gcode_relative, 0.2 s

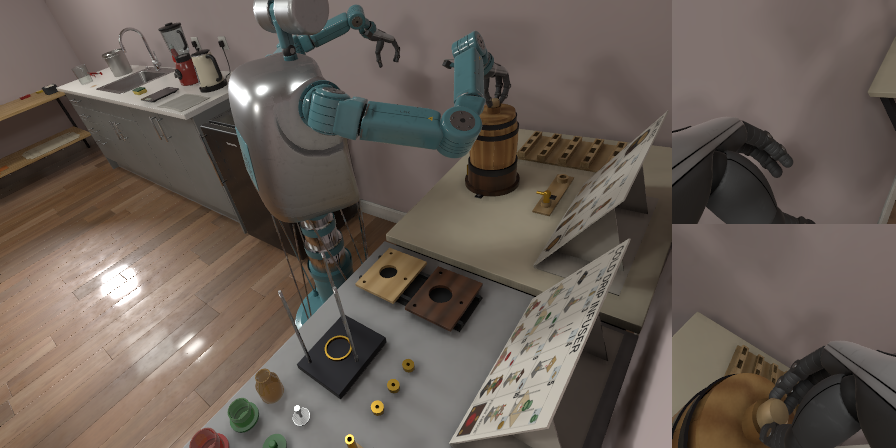R 593 -185 1054, 6 -1 -100, 99 14 6, 21, tips 15 29 123, 24 65 125, 6 64 125. L 559 403 1081, 0 1 -100, -100 -3 0, 56, tips 15 -11 125, 24 -82 126, 6 -82 126. Base. Camera -216 -1110 1575, 20 78 -60, 90 -39 -21

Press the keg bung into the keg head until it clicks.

T1 G91 G1 X0.0 Y0.0 Z0.0 A0.0 B0.0 C0.0 S20.0
T1 M100 (thumb) -2.0 -19.2 6.0
T1 M100 (index) 2.0 11.1 3.0
T1 M100 (middle) 0.0 10.1 4.0
T2 G91 G1 X0.0 Y0.0 Z0.0 A0.0 B0.0 C0.0 S56.7
